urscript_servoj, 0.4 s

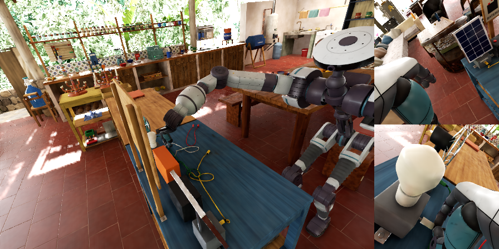R joints 143 43 -122 72 -105 89 -64, 894 -489 39, 1 3 -100, 4 -100 -3, 0, tips 24 45 134, 28 64 136, 9 56 79. L joints 117 59 -32 113 74 -112 39, 657 355 381, 0 0 -100, -100 0 0, 119, tips 21 14 152, 30 -130 154, 6 -130 154. Torso joints 277. Base. Camera 1157 395 676, -37 -79 -48, -87 48 -11
servoj([2.4906, 0.7589, -2.1260, 1.2632, -1.8269, 1.5454, -1.1195]) # right
rq_move(255) # right
set_thumb([0.024, 0.045, 0.134]) # right
set_index([0.028, 0.064, 0.136]) # right
set_middle([0.009, 0.056, 0.079]) # right
servoj([2.0388, 1.0249, -0.5576, 1.9694, 1.2982, -1.9622, 0.6853]) # left
rq_move(0) # left
set_thumb([0.021, 0.014, 0.152]) # left
set_index([0.030, -0.130, 0.154]) # left
set_middle([0.006, -0.130, 0.154]) # left
set_torso([0.277])
set_base([0.000, 0.000, 0.0000])

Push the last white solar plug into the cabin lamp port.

servoj([2.4667, 0.7193, -2.1160, 1.1863, -1.8194, 1.5334, -1.1517]) # right
rq_move(254) # right
set_thumb([0.024, 0.051, 0.131]) # right
set_index([0.029, 0.059, 0.133]) # right
servoj([2.0370, 1.0238, -0.5593, 1.9656, 1.2959, -1.9598, 0.6827]) # left
set_base([0.000, 0.000, -0.0006])
